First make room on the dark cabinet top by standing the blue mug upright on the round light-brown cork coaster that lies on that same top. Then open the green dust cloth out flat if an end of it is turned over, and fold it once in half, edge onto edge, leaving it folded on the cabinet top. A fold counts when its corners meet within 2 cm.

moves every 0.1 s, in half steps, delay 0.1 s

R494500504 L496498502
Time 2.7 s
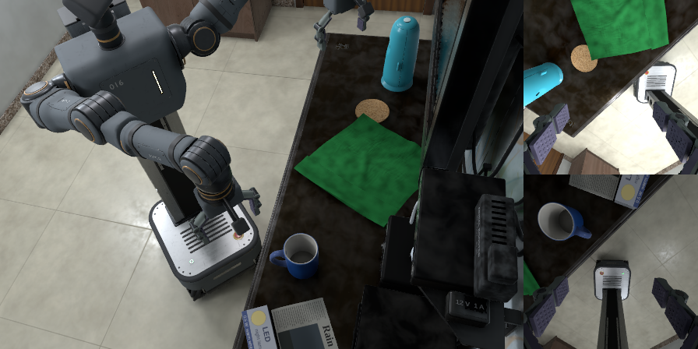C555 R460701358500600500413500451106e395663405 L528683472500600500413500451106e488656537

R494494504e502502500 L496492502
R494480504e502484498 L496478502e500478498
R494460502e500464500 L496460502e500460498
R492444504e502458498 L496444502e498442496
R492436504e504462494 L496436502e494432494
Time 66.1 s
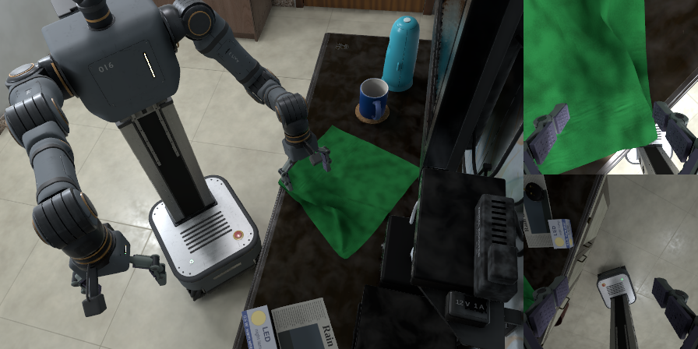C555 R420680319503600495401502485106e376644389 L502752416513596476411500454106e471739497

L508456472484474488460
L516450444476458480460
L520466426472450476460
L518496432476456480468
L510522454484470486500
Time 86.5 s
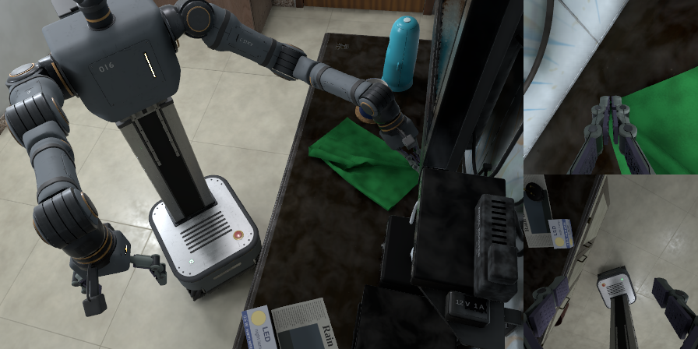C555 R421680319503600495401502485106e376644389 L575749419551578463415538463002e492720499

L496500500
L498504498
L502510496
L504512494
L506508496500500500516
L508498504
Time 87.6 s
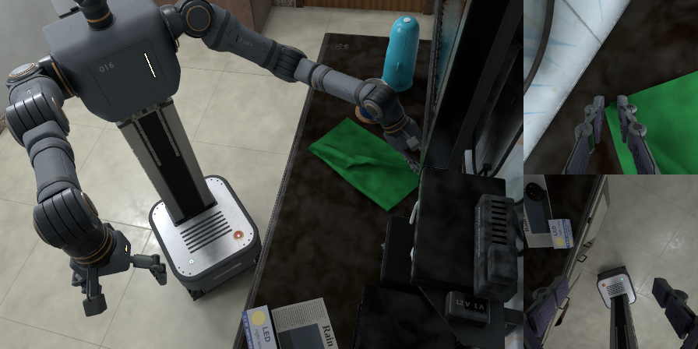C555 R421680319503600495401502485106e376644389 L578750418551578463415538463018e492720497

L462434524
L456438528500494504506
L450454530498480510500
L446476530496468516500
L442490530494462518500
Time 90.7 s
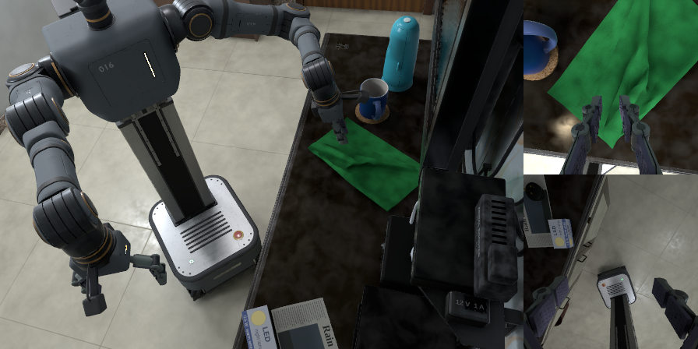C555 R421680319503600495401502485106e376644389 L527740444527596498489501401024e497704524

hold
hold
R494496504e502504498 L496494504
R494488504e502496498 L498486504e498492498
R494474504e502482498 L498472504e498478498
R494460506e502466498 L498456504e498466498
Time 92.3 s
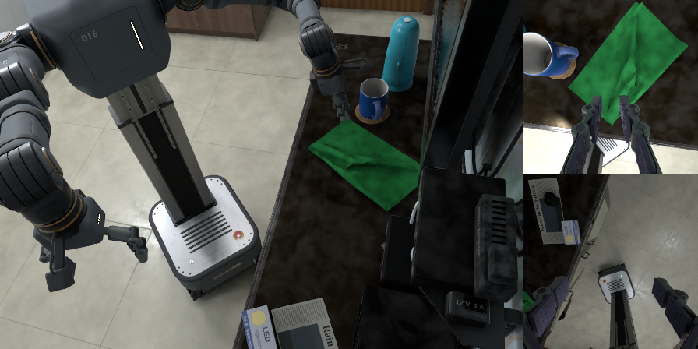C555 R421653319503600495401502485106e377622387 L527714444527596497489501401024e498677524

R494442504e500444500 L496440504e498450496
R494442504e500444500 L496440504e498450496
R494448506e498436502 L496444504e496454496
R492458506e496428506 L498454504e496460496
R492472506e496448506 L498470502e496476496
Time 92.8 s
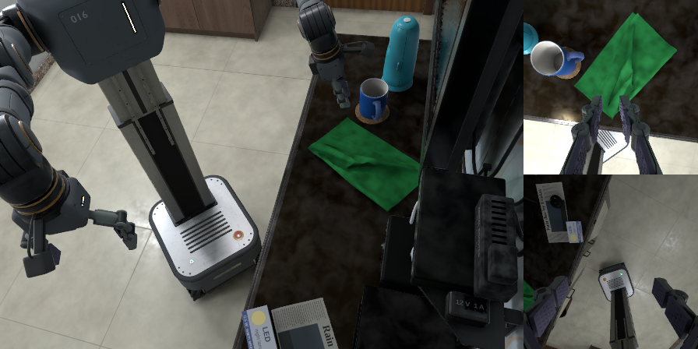C555 R421643319503600495401502485106e376612388 L527703444527596498489501401024e498667524

Re498474500
hold
hold
hold
L496496504
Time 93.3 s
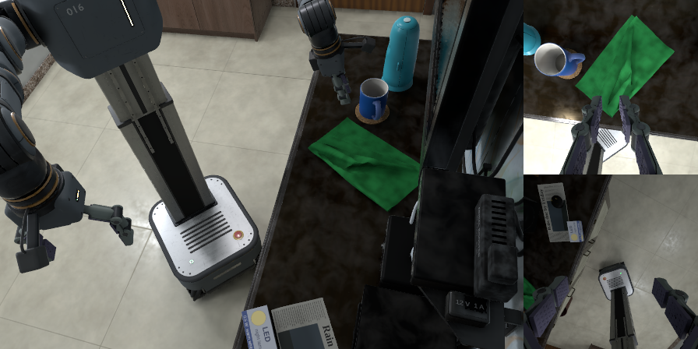C555 R421641319503600495401502485106e376604389 L527701444527596498489501401024e497665524

R494498506
L494498506
L492518512498496504500
L488544518496490508500
L484576526496482514500
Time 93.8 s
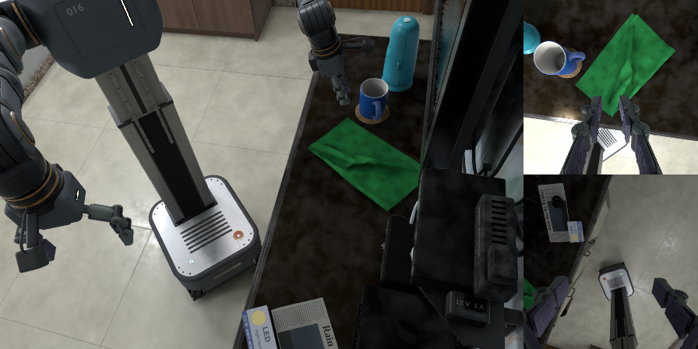C555 R421640319503600495401502485106e376604389 L526704445526597498491500400024e497662526

L480600532494478518500
L476614536494474522500
L476618540492474522500
L474620540492474522500
L476618538494474522500
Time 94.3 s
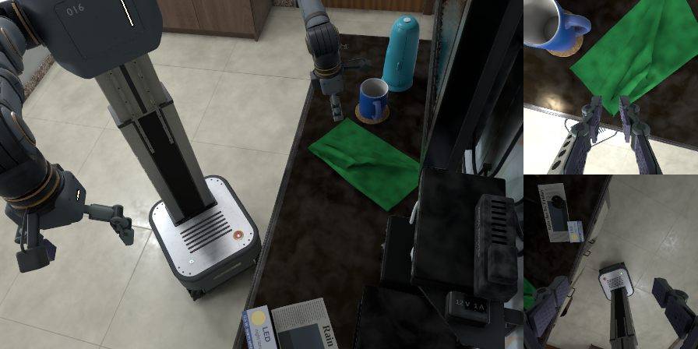C555 R421640319503600495401502485106e376605389 L523725451513599497507496400024e495661531

L478610532494478520500
L482598526496482516500
L486578516498488510500
L490562510
L494538504
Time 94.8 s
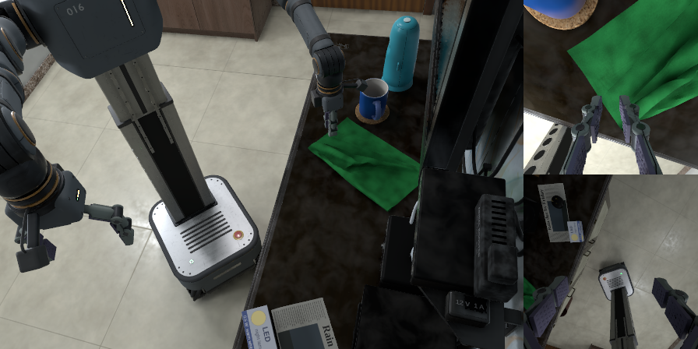C555 R421640319503600495401502485106e376605389 L520747457501600495521495402024e487673533

hold
hold
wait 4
L498496500
hold
hold
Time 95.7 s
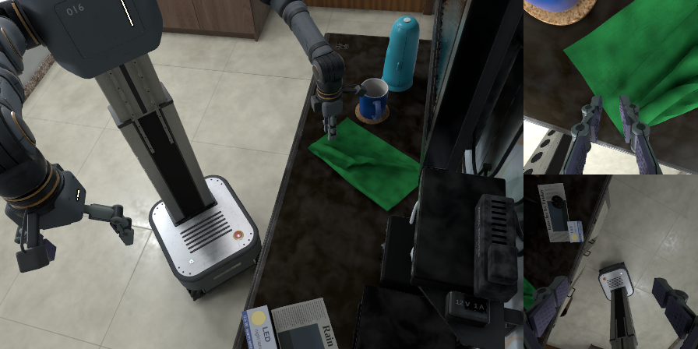C555 R421640319503600495401502485106e376605389 L519751457501600495522495403024e484678532

hold
L498498502
L500502500
L500506498
L500506498
L498506498
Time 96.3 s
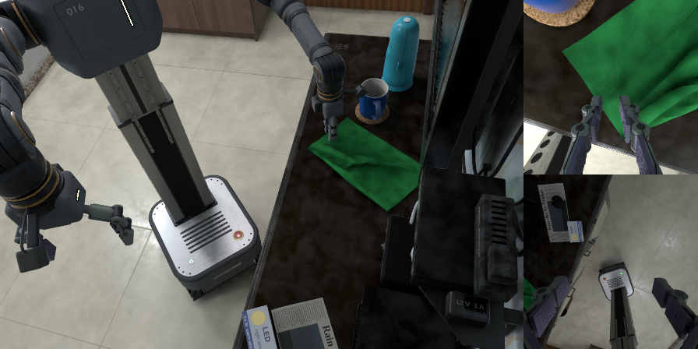C555 R421640319503600495401502485106e376605389 L520752457501600495522495403024e484679531

L498504500
L496504502
L498504502
L498504502
L498504502
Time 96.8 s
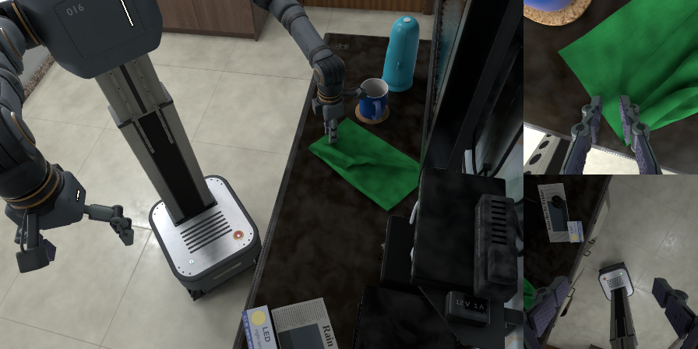C555 R421640319503600495401502485106e376605389 L520753456501600495522495403024e482681531

hold
L498498502
hold
hold
hold
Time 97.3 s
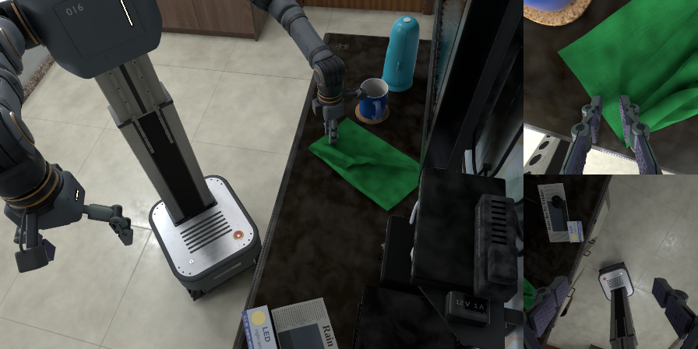C555 R420640319503600495401502485106e376605388 L520754456501600495522495403024e482682530

L496498502
hold
L496498500498500500490
L498498496498500500490
L498500494500500500490
L500500490
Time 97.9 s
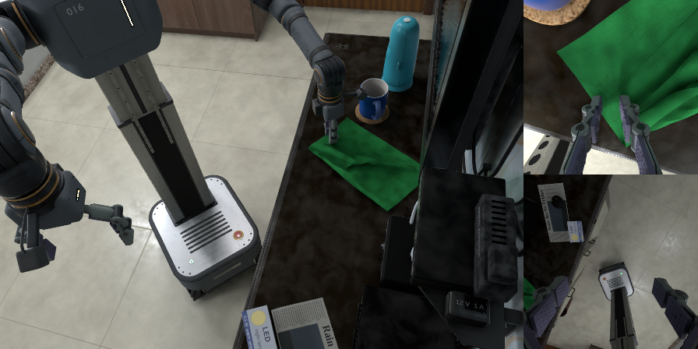C555 R421640319503600495401502485106e376605389 L520754456501600495522494403022e482682530

L500500490500500498491
L500500488498500498493
L500500490498500500493
L500500494500500500493
hold
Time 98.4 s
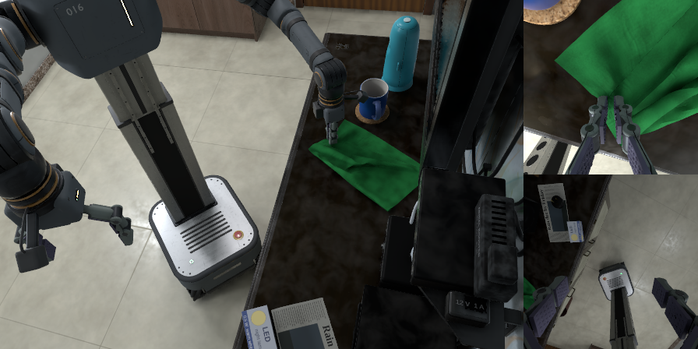C555 R421640319503600495401502485106e376605389 L521754453501600494522494403004e481685527

L498498500500500500495
hold
hold
hold
hold
L496498512
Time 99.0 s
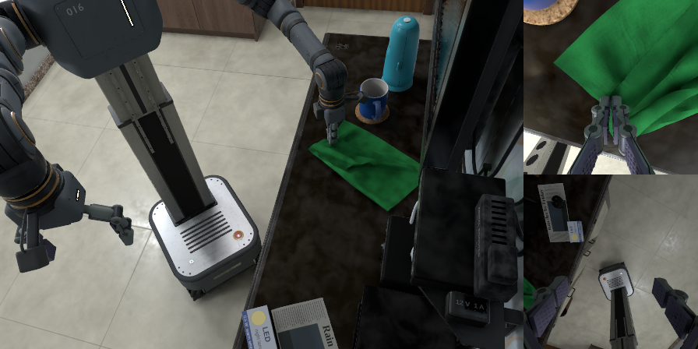C555 R421640319503600495401502485106e376605389 L521754453501600495522494403002e481685527

L494498524
L496494530
L500488532500502498500
L514482536506508496500
L528482540514514494500
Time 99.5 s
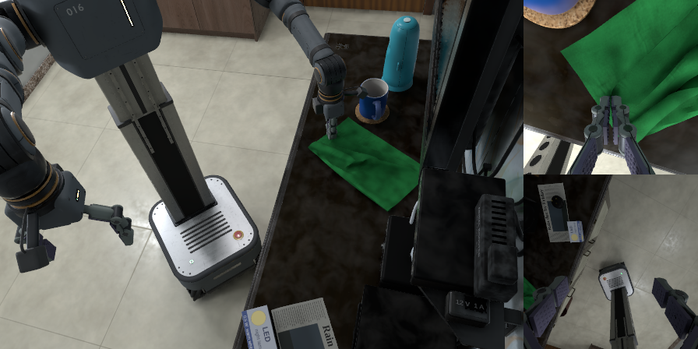C555 R421640319503600495401502485106e376605389 L521753459502600495520495402002e484678533

L540486544520522492500
L548492548526526490500
L546496548526528490500
L542500544524526490500
L526498530516518492500
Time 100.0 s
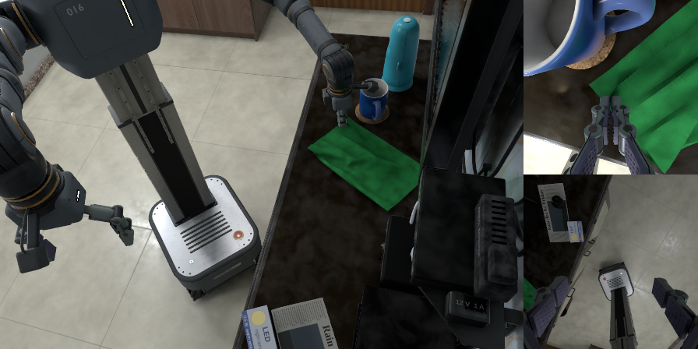C555 R421640319503600495401502485106e376605388 L530752467508599509505509400002e486677531

hold
L502496506
hold
hold
hold
hold
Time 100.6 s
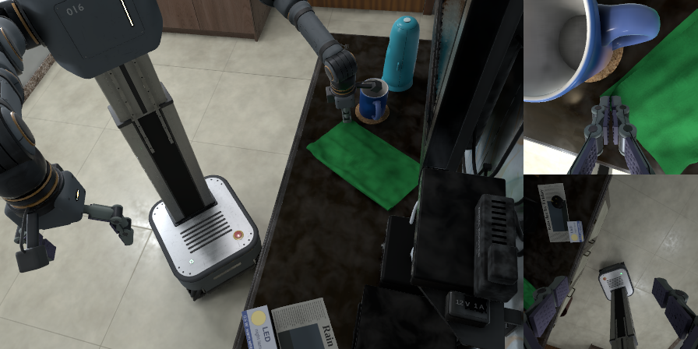C555 R421640319503600495401502485106e376605389 L533752470511598514499514401002e485678530

L502502504
L504506508500500500516
L504502514
L502496518
L500494516
L498494512
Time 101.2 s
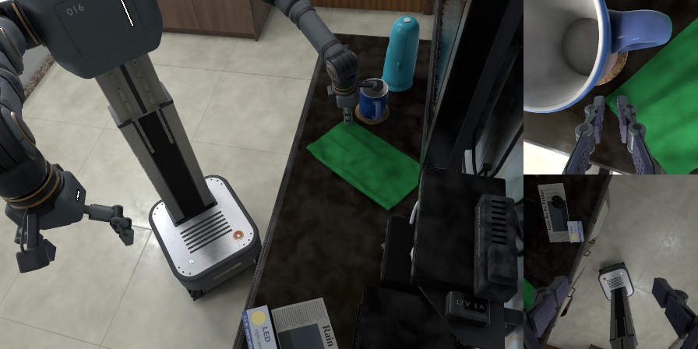C555 R421640319503600495401502485106e376605389 L534752472511598514499514401018e486677531

L496490514
L496480516500500500522
L492460510
L486440496
L476422474
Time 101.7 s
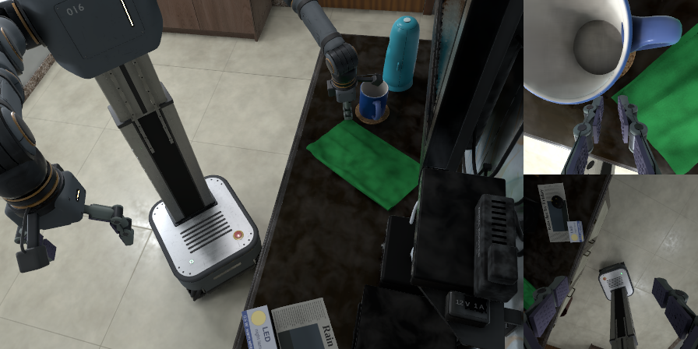C555 R421640319503600495401502485106e376605389 L534749474511598514499514401025e489671534

L468412454
L460406436
L458404428500500500540
L456406422496504498540
L458410418490510494540
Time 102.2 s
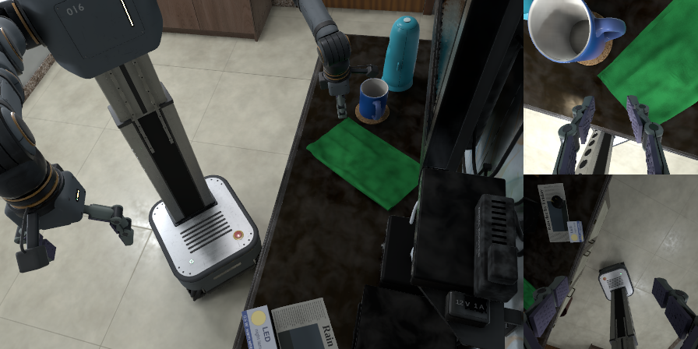C555 R421640319503600495401502485106e376605388 L527731462511598514499514401050e493666532

L458416416484518490540
L462422416480524488537
L466436428480524488500
L474450442484520490500
L484470464
